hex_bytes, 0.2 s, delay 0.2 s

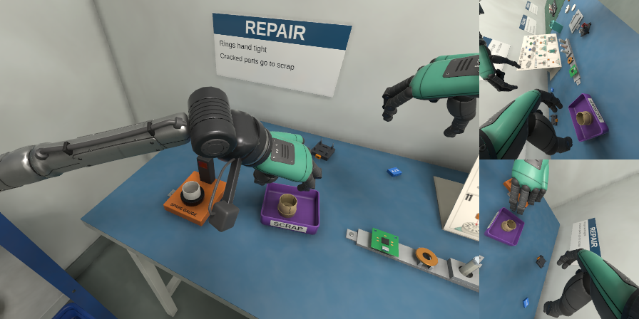R 308 217 349, 32 87 38, -76 0 65, 76, tips 15 1 124, 23 92 125, 6 92 126, -10 40 66, -22 39 60. L 78 321 305, 4 87 49, -100 1 6, 58, tips 15 -10 124, 24 -83 126, 6 -83 125, -10 -40 66, -22 -39 59. Base. Head 1 32. Camera 478, 0 66 75, 100 0 0

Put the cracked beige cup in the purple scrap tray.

80080080080080080035E80080080080080080080080080080080080080080080084A86176480080080064E800800800800800800800800800800800800800800800800800800800800
